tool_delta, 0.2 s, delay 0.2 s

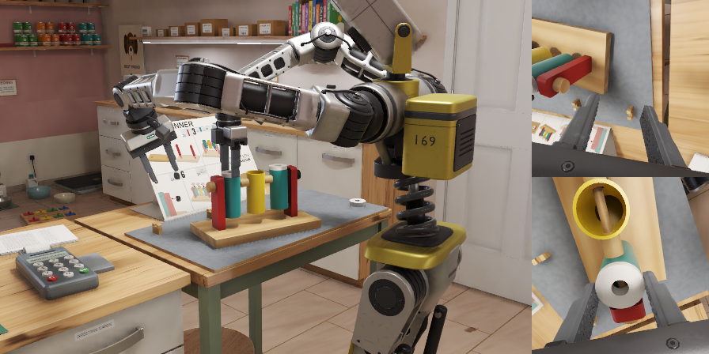R -95 344 1514, 0 100 0, 50 0 -87, 49. L -243 310 1368, 23 91 35, -86 36 -36, 46. Base. Camera 1390, 0 23 97, 100 1 0

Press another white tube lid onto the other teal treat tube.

R500501504500500500517 L500500500 B500500500
